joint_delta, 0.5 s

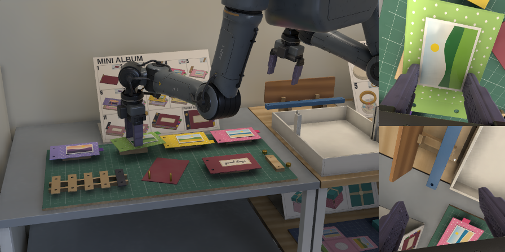R joints -31 -3 4 142 2 -101 -97, 278 -262 193, 18 0 -98, -98 0 -18, 94. L joints 8 5 -9 88 52 -97 27, 454 281 68, 1 0 -100, -94 33 -1, 59. Torso joints 662. Base. Camera -705 1205 702, 65 -66 -37, -71 -70 -1

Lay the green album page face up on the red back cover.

R500500500499500501500500 L317570453688643481831494 B500500500
